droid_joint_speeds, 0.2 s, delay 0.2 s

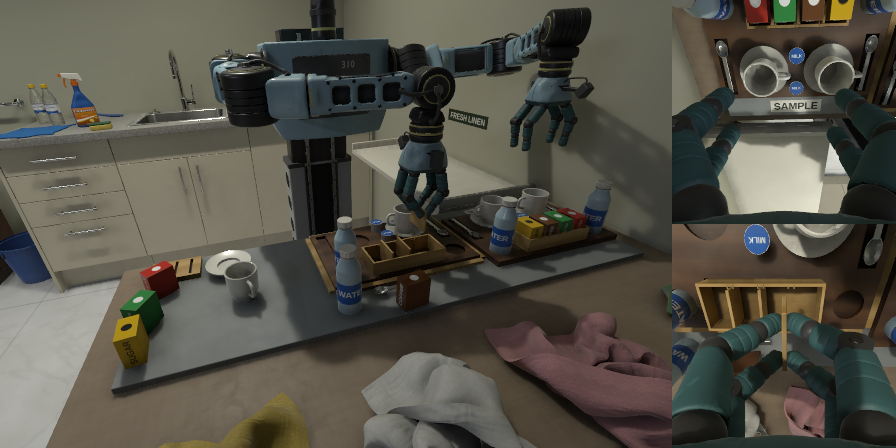R joints 86 2 -88 79 86 -92 -14, 447 69 139, 0 -2 -100, 0 100 -2, 0, tips 18 -7 130, 19 8 130, -19 8 130, -19 -7 130. L joints 123 87 -111 115 -84 100 -65, 390 399 222, 0 0 -100, -5 -100 0, 79, tips 19 48 131, 19 -47 132, -19 -48 131, -19 48 131. Torso joints 685. Base. Camera 984 -259 420, -86 25 -45, 30 95 -4

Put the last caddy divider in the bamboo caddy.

[-0.04, -0.02, -0.02, -0.04, -0.03, 0.03, -0.01, 1.00, 0.000, 0.000, 0.000, 0.000, 0.000, 0.000, 0.000, 0.000, 0.000, 0.000, 0.000, 0.000, 0.00, 0.00, 0.00, 0.00, 0.00, 0.00, -0.01, 0.29, 0.000, 0.000, 0.000, 0.000, 0.000, 0.000, 0.000, 0.000, 0.000, 0.000, 0.000, 0.000, 0.000, 0.000, 0.000, 0.00]
